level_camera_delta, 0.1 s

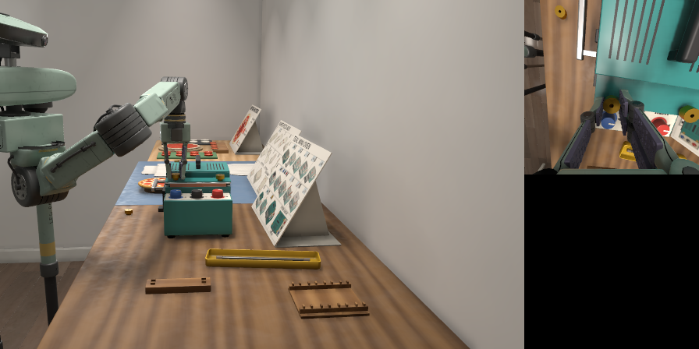R -250 296 1468, 0 100 0, 96 0 28, 24. Base. Camera 473, 0 20 98, 100 -2 0

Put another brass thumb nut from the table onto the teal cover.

R500502500501562500495 B500500500
